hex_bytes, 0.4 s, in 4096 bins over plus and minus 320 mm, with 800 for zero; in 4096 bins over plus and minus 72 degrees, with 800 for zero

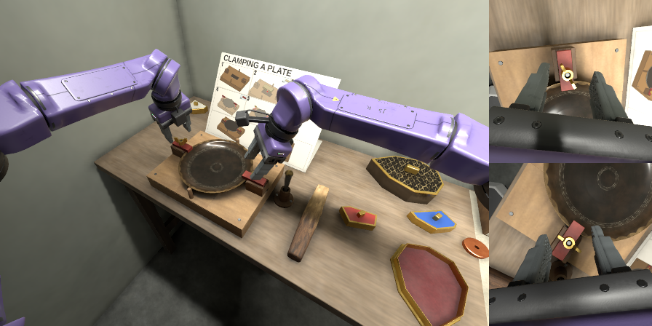R 24 408 388, -39 92 7, -23 -17 96, 54. L -200 407 525, -8 96 25, 72 -12 69, 54. Base. Head 3 46. Camera 551, 0 72 70, 100 0 0

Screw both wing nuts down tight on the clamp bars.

7F87F780B89F76968E6D47F980080788578A6646D3800800800800800
